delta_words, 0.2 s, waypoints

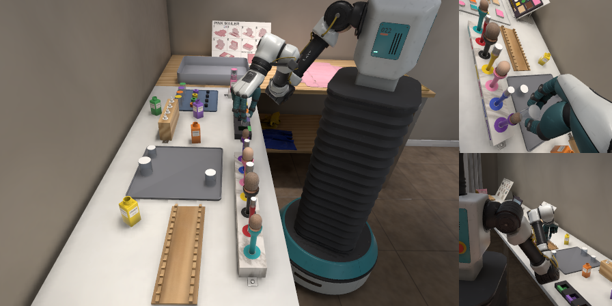R 67 409 803, -2 100 -2, -70 -3 -71, 19, tips 14 29 124, 24 62 126, 6 63 125, -10 43 56, -22 42 51. Base. Camera 620, 2 57 82, 100 -3 0

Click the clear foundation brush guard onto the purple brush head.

R right 4 down 10 away 1 tipaway 0 close 15t503516496i498490497m500494498r500500500l501499501 B500500500
